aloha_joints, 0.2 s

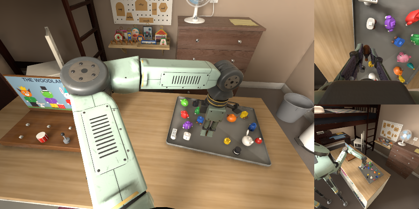R joints -39 110 88 116 72 83 20, 631 -155 883, 0 0 -100, 99 -11 0, 19. Torso joints 618. Base. Head 5 42. Camera 239 7 1355, 74 6 -67, 9 -100 0
[-0.680, 1.914, 1.534, 2.022, 1.249, 1.454, 0.350, 0.16, 0.618, 0.000, 0.000, 0.000, 0.086, 0.733]

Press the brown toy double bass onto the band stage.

[-0.680, 1.915, 1.532, 2.020, 1.246, 1.456, 0.351, 0.08, 0.618, 0.000, 0.000, 0.000, 0.087, 0.733]
